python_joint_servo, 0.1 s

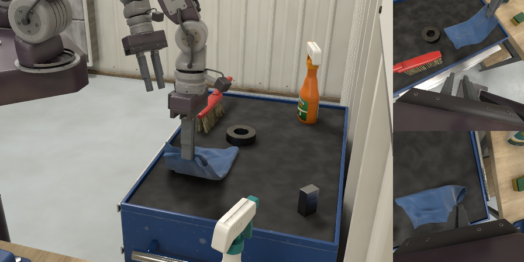R joints 45 40 113 -14 27 15, 288 -459 92, -8 -8 -99, -73 -67 11, 3. L joints -39 38 113 60 21 -101, 344 -147 132, 3 -42 -91, -100 -8 0, 25. Torso joints 861. Camera -131 -1294 626, 41 79 -46, 89 -47 0
right.servo_j([0.789, 0.704, 1.980, -0.247, 0.470, 0.263])
right.gripper.move(0.003)
left.servo_j([-0.680, 0.661, 1.976, 1.041, 0.364, -1.768])
left.gripper.move(0.025)
torso.move(0.861)

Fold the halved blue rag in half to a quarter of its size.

right.servo_j([0.654, 0.674, 1.950, -0.324, 0.575, 0.453])
right.gripper.move(0.000)
left.servo_j([-0.681, 0.663, 1.974, 1.039, 0.364, -1.766])
